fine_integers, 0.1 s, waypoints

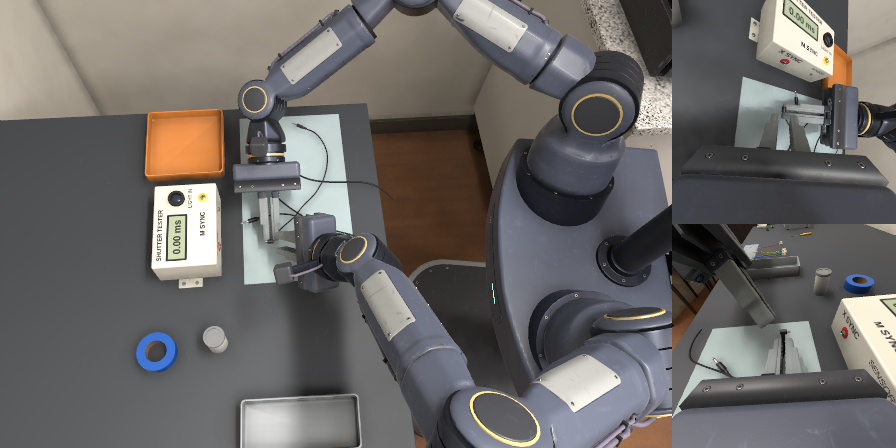R 562 -16 32, -14 87 -47, 99 16 1, 4. L 534 13 66, 57 -40 -72, 14 -82 56, 15. Camera 471 361 919, -2 -42 -91, -100 -7 5
56187,-1598,3233,-14137,-16647,-8519,384,53448,1304,6569,24751,4104,7265,1507

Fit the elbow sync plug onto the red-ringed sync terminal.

56190,-1588,3238,-14185,-16683,-8497,26,53445,1302,6605,24706,3999,7292,1507
